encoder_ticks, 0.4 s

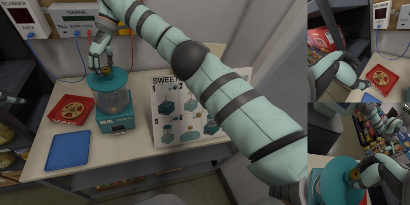R joints 97 19 -44 37 156 -136 -33, 550 -8 287, 0 0 -100, -63 78 0, 27, tips 12 19 105, 18 59 106, 4 58 106. L joints 54 73 -29 132 85 -112 155, 500 240 280, 40 -41 -82, -70 -71 1, 46, tips 13 -10 105, 18 -68 105, 3 -69 105. Torso joints 244. Base. Head -19 42. Camera 138 -26 567, 61 -24 -75, -32 -95 4
3153,2264,1553,2464,3820,498,1676,27,12,19,105,18,59,106,4,58,106,2667,2874,1723,3552,3013,776,3806,46,13,-10,105,18,-68,105,3,-69,105,244,0,0,2048,1832,2526

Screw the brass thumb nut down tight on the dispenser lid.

3079,2349,1563,2677,3669,716,1808,10,14,30,101,18,53,103,4,57,104,2665,2875,1723,3554,3012,777,3807,46,13,-10,105,18,-68,105,3,-69,105,244,0,0,2048,1833,2526
